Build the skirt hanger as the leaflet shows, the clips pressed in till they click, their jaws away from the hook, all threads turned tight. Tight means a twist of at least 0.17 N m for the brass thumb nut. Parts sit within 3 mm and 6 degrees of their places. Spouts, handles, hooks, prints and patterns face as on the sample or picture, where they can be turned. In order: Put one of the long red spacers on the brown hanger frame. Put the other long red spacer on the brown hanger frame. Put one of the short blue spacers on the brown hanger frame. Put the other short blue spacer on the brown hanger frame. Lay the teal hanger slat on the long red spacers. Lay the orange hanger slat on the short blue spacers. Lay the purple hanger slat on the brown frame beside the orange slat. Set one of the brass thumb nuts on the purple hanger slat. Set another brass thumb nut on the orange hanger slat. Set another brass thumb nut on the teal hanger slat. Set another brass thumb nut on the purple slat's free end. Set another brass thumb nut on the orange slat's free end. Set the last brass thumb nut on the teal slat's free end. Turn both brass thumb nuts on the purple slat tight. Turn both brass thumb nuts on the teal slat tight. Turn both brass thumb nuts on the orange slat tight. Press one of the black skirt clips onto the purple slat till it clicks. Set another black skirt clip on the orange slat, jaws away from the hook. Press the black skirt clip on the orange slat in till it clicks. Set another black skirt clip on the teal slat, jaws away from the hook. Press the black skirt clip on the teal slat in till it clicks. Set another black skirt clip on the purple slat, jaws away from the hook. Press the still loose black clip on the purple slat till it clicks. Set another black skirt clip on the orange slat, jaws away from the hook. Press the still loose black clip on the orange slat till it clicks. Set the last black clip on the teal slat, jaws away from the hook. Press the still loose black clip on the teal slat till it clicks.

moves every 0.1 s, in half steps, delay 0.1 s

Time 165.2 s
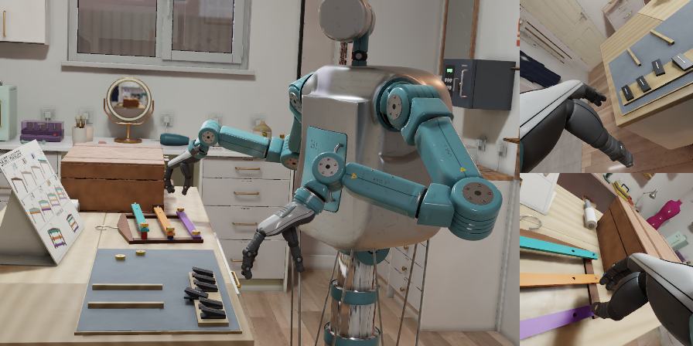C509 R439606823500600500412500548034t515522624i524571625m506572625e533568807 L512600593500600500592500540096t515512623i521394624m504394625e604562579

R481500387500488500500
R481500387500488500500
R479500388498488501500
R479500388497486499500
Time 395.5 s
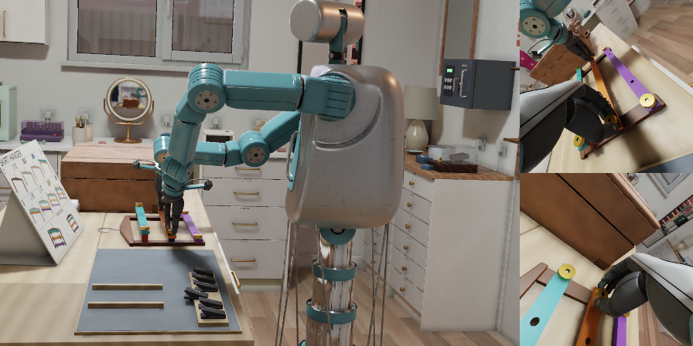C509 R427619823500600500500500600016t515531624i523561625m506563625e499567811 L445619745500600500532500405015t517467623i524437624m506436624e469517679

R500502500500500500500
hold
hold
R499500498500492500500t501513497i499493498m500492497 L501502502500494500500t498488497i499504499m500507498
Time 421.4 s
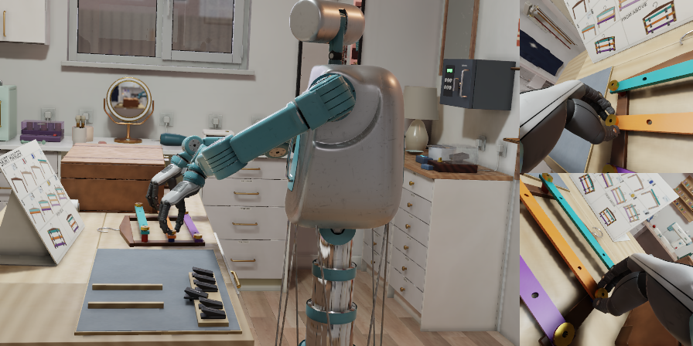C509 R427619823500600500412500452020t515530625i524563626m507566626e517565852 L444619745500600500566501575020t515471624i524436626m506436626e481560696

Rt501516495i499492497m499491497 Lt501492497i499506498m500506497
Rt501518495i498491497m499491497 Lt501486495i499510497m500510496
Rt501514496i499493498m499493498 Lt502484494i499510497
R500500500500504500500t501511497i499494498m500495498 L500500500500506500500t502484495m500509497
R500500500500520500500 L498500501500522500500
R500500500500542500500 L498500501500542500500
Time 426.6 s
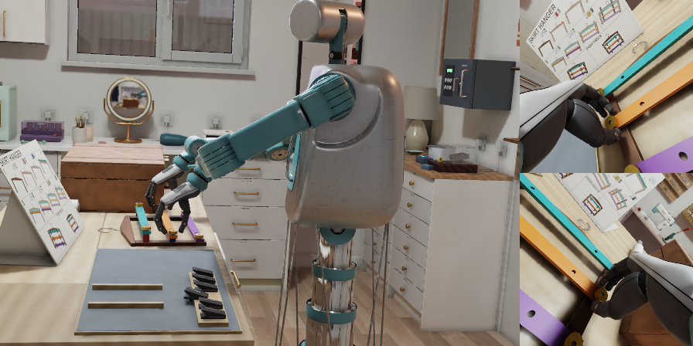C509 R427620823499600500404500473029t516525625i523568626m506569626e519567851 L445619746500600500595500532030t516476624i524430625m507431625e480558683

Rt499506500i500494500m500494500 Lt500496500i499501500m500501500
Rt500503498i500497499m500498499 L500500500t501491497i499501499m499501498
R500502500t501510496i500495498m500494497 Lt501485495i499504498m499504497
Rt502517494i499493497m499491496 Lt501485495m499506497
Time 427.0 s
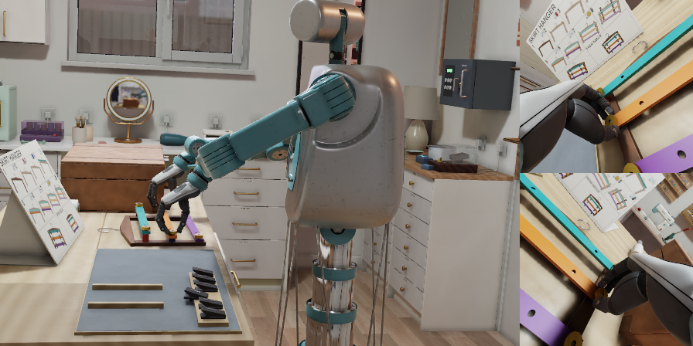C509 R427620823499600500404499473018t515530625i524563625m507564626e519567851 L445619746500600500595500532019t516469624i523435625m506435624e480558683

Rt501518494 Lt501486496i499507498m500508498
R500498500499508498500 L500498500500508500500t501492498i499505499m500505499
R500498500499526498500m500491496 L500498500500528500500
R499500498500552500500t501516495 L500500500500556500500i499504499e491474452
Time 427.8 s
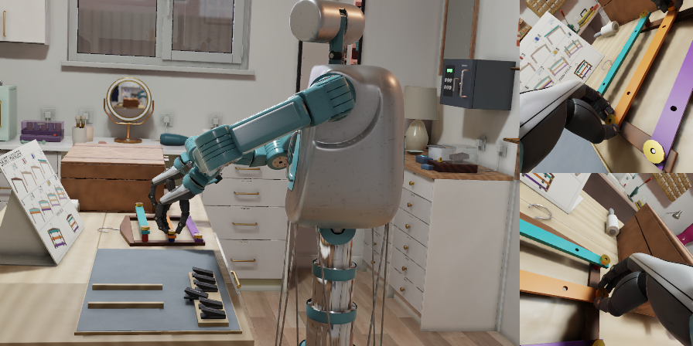C509 R427620823500600499406500534016t515532624i523562625m506564625e519573844 L445619745500600500594500467017t516468624i523436625m506437625e478551670

R497498499502600499500 L502504499499604498500t500485495i499508498m500507497
R497500499502596499500 L504504499500596496500e474418505
R499498498502594499500 L502502499501576497500t499486496
R499498498502592499500 L499502498502554499500e478438534
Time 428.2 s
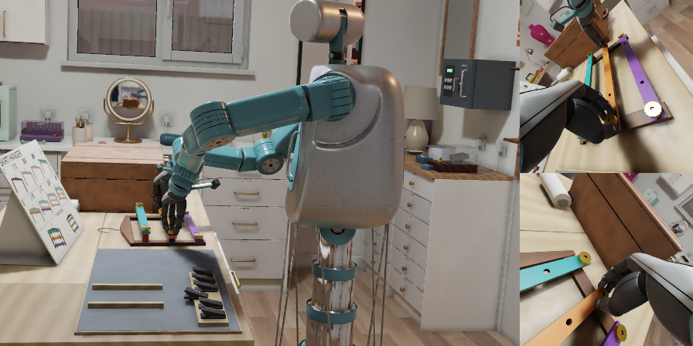C509 R427620823500600500451501587016t515532624i523562625m506564625e511575827 L445619745500600500549499413016t516468623i524437625m506437624e475537664

R499498498502578499500 L499500498500530500500
R499498498502560499500
R499498498500536500500 Lt499488496i499506498m501506498
Rt504516495m499489496 Lt498492498i499504499m501504499
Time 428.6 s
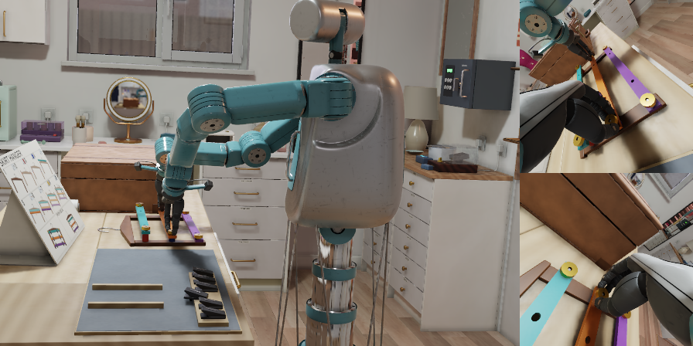C509 R427620823500600500496500600016t514532624i523561625m507564625e500568813 L445619745500600500533500405016t516468624i524437625m506437624e472528668

Lt498490497i499505499m500505499
Lt498488496i499506498m500506498
Lt499485495i499507498m500507497
hold
Rt504514496m500491497 Lt499488496i499505498m500506498
Rt502506499i500498500m500496499 L501502502500498500500t499495498i499502499m500502499
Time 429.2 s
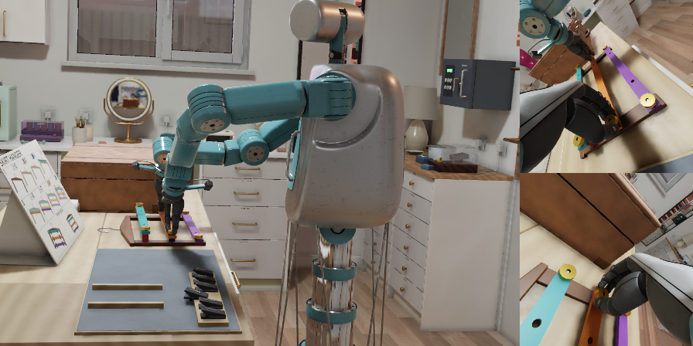C509 R427620823500600500502500600016t514532624i524561625m506564625e498566811 L445619745500600500533500406016t516468624i524437625m506437624e472528668

R502498499500498500500t500499500i500501500m500501500 L501500502500494500500t500501500i500499500m500499500
R502498499500492500500t500499500i500501500 L500500500500482500500t500501500
R502498499500486500500t500498500i500502500m500501500 L500500500500468500500t500501500i500498500m500498500
R504498499500484500500t500498500i500502500m500502500 L500498500500452500500t500502500i500498500m500497500
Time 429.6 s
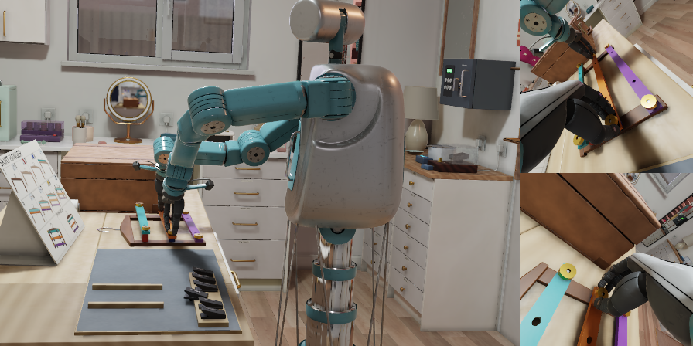C509 R427620823500600500499500600019t514530624i524563625m506566626e499567812 L445619745500600500538500408019t516470624i524436625m506436625e473530667

R504502500500486500500t500495500i500504500m500504500 L498498501501440502500t500504500i500495500m500495500
R504504500500490500500t500493500i500507500m500505499 L494500500501442502500t500506500i500495500m500494500
Rt501494500i500507500 L494500502501454502500i500496501m500496501
Ri500504500 L498500501501474502500
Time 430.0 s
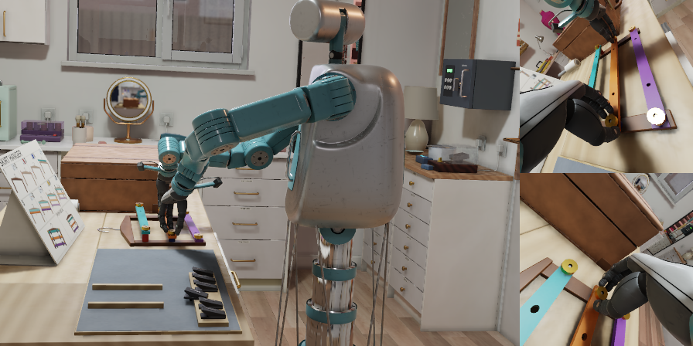C509 R427620823500600500490500599025t514527624i524566625m506569626e502570815 L445619745500600500566499425026t516473624i524432625m506432625e477542662

Ri500501500 Li500499500
hold
Li500499500
L500500500500500500500
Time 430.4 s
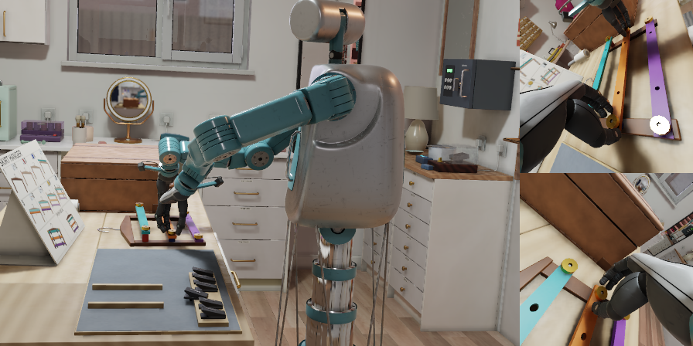C509 R428620823500600500489500599034t515523624i524572625m506572625e502570815 L444619745500600500577500437033t516477624i524430625m506429625e478545663

hold
hold
R498498501
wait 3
Rt500504500i500496500m500496500 Lt500497501i500505500m500505500
Rt500510500i500491500m500491500 Lt500492501i500510500m500510500
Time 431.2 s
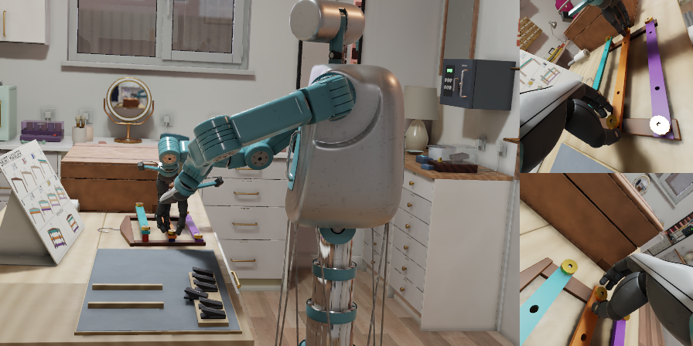C509 R427620823500600500489500599034t515523624i524571625m506572625e502570815 L444619745500600500577500437033t516477624i524429625m506429625e478545663

Rt500503500i500497500m500497500 Lt500499500i500501500m500501500
Rt501506499i499498500m500498500 Lt500492498i499504499m500504498
Rt500501500i500497500m500497500 Lt499500500i500504500m500504500
Rt500503500 Lt500495499i500504499m500504499
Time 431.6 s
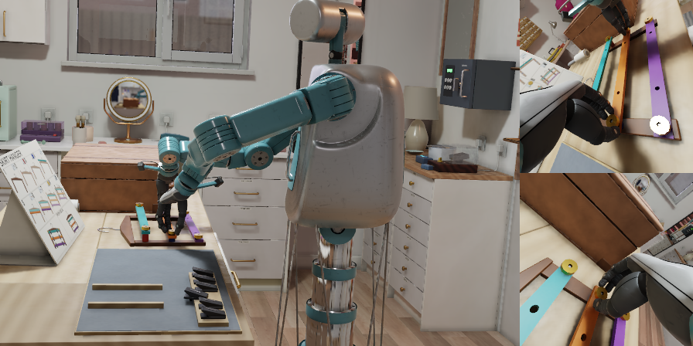C509 R427620823500600500489500599022t515530624i524566625m506567625e502570815 L444619745500600500577500437022t516472624i523435625m506435625e478545663

Rt500497500i500495500m500496500 Lt501490498i500505499m500504499
Rt500503499i500499499m500499499 Lt501487497m500504498
Rt501511497i499496498m500496498 Lt501487497i499505499
Rt502517495i499493497m500493497 Lt501487496i499506498m500505498
R499500498500504500500i499492498 L499500503500506500500t501485496i499507498m500506498
R500500500500510500500t501514496i499492498m499491497 L501502502500518500500t501484495m500507497
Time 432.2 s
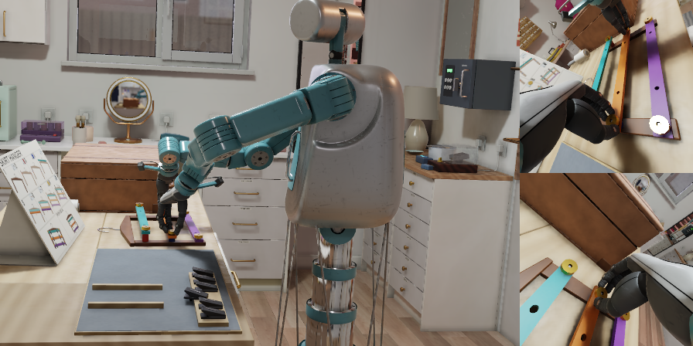C509 R427620823500600500489500599017t516532623i524563625m507564625e502570815 L445619745500600500577500437017t516470624i524437625m506438625e478545663

R500500500500514500500 L502502499499538498500t501483495i499508498e487468500
R499500498500516500500 L504504499499558498500
R499500498500516500500 L504504499499568498500t501484495
L504502499499558498500
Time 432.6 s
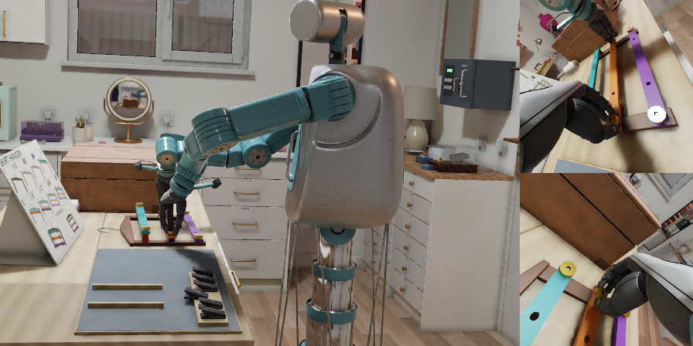C509 R427620823500600500498500600016t515532623i524562625m506564625e500568813 L445619745500600500559500419016t516469624i524438625m506438624e476539663

L501502497500540500500
R500500500 L500502500500520500500
hold
hold
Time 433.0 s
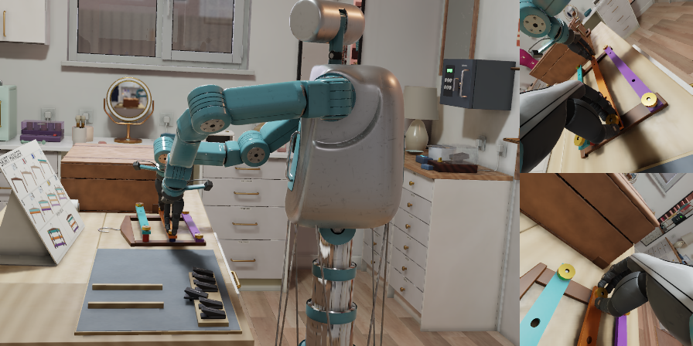C509 R427620823500600500502500600016t514532623i524562625m506564625e499567812 L445619745500600500533500406016t516469624i525437625m506438624e472528668

hold
R500500500500494500500t502510498i499495499m500494498 L502502499500494500500t500490497i499505498m500505498
R500500500500484500500t501502500i500499500m500499500 L502502499500484500500t500498500i500501500m500501500
R500498500500468500500t500499500i500501500m500501500 L503502501499468498500t500501500i500499500m500499500
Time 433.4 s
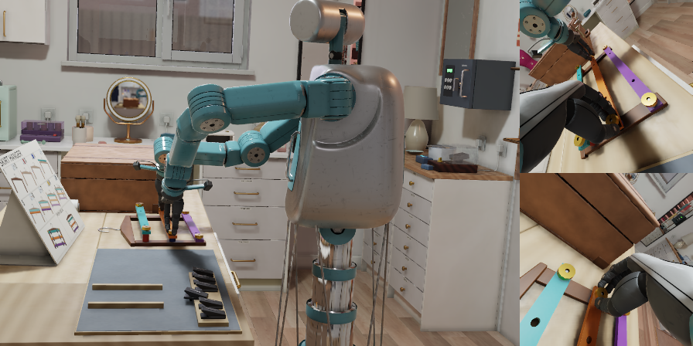C509 R427620823500600500500500600016t514532624i524562625m506564625e499568812 L445619745500600500533500406016t517469624i525438625m506438624e472528668

R500498500500450500500t500499500i500502500m500502500e535530547 L503502501500452500500t500501500i500499500m500499500
R500500500500426500500t500499500i500502500m500502500 L500500500500428500500t501502500i500498500m500498500
R503500501500406500500t499498500i500503500m500502500 L497498499501406502500t501502500i500496500m500498500
R503498501500394500500t500494500i500506500m500505500 L496496500501394504500t500507500i500491500m500494500
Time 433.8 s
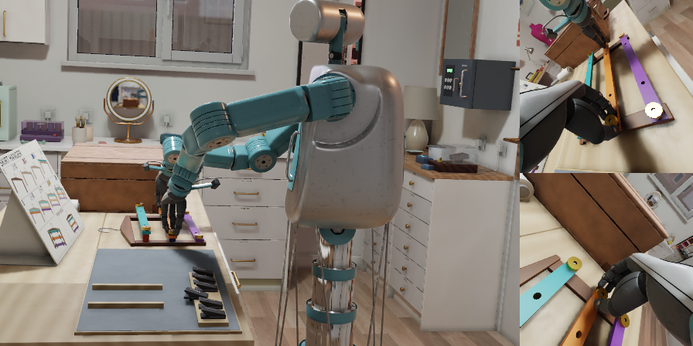C509 R427619823500600500466500594021t515529624i524564625m506566625e506573821 L445619745501600500562499421020t516471624i525437625m506436625e476539663

R501500502500392500500t500493500e556500597 L496496501501392504500t499506500i499491500m500494500e511560547
R501502502497390499500t501495500 L497496503501392502500i499495500
R501502502497392499500i499502500 L499498503499394503500i499499500
R501500502498408501500m501501500 L500500500499394503500i500501500e505536592
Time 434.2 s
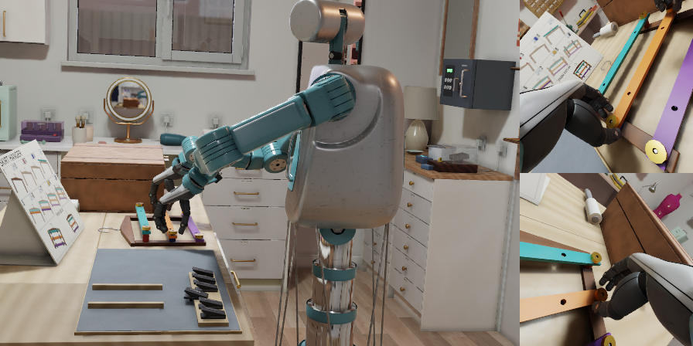C509 R428619823500600501415500553031t514524624i524570625m506570625e517575840 L445619745501600501597499475033t516477624i524428625m506430625e479553670

R499498503499432503500 L500500500499394503500
R497500503498460501500 L500500500499410503500e508518583
L503502501500432500500
L500500500500460500500
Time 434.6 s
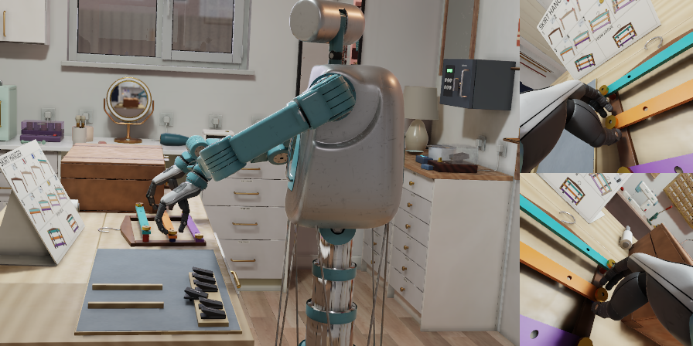C509 R428620823500600501400500494033t515523624i523571625m507572625e520570849 L445619745500600500585500553034t516478624i524428625m506429625e481559688

hold
hold
L500500500498500501500
hold
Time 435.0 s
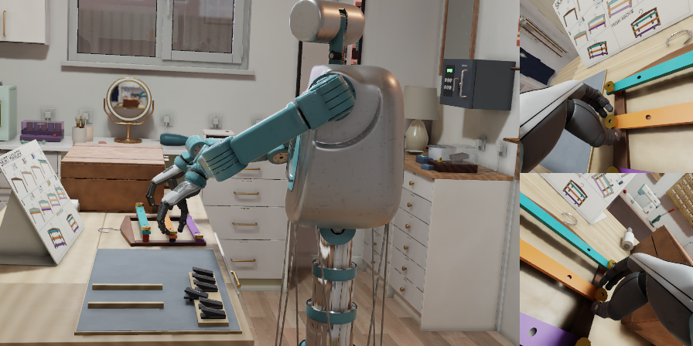C509 R428620823500600500400500493033t515523624i523571625m507572625e520569849 L445619745500600501574499567034t516478624i524428625m506429625e481560693

hold
Rt500504500i500496500m500495500 Lt500496500i500504500m500503500
Rt500510500i500491500m500489500 Lt500490500i500509500m500509500
Rt500502500i500499500m500499500 Lt500498500i499500500m501500500
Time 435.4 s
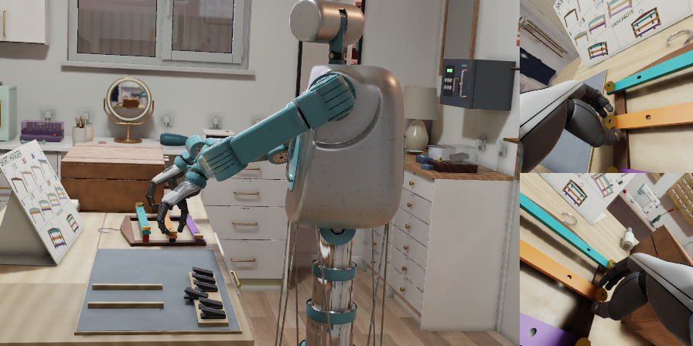C509 R427620823500600500400500493032t515523624i523570625m507571625e520569849 L445620745500600500574500567033t516477624i524429625m506430625e482560693

Rt501507498i500497499m499497498 Lt500493498i499503499m500503499
Rt501513496i499495498m499495497 Lt499501500i500503500m500503500
Rt502519495i499490498m499490497 Lt499502500i501504500m500504500
Rt501515496 Li501503501m500503501
